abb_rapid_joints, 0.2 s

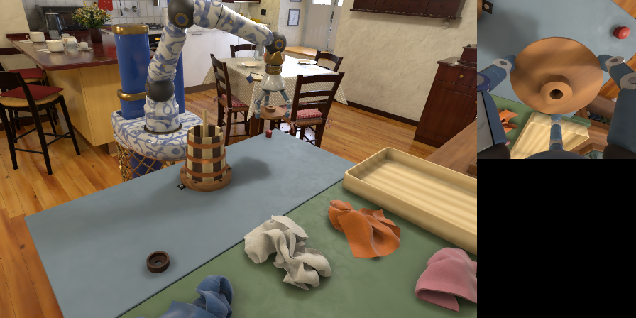R joints 6 29 61 99 -28 68 -25, 404 285 190, 1 1 -100, 4 100 1, 114, tips 0 -65 146, 56 33 146, -57 32 146. Torso joints 483. Base. Camera 1168 -542 598, -65 58 -49, 64 76 4
MoveAbsJ [6.2,29.2,61.5,98.8,-27.8,67.9,-25.2], vmax, fine, tool0;
g_MoveTo 114.0;
Set_thumb [0.0,-64.6,146.2];
Set_index [56.0,32.8,146.2];
Set_middle [-57.2,31.8,146.2];
Set_torso [482.8];
Set_base [0.0,0.0,0.0];

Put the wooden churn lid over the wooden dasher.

MoveAbsJ [15.4,22.9,65.6,98.7,-22.0,72.2,-32.7], vmax, fine, tool0;
g_MoveTo 99.3;
Set_thumb [0.0,-38.4,146.0];
Set_index [39.9,18.7,146.7];
Set_middle [-38.0,15.5,146.1];
